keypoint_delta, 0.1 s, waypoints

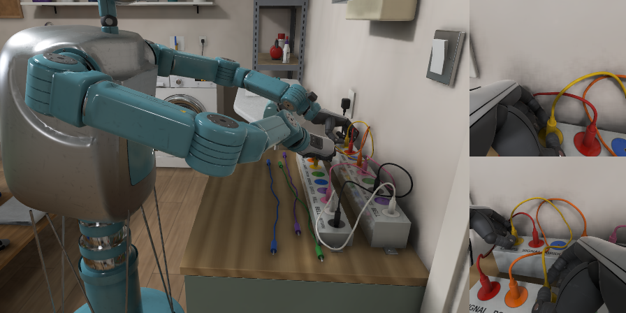R 238 377 933, 11 72 68, 99 0 -16, 1, tips 18 34 106, 19 57 108, 6 43 73. L 350 367 1021, 30 71 -64, -91 1 -41, 8, tips 18 -30 106, 18 -63 108, 6 -43 74. Base. Camera 436, 0 37 93, 100 0 0

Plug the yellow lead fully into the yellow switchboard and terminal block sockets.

R499504500504499501496499502t503524484i505479483m500500497 L501501500495500498503500502t500500500i500500500m500500500
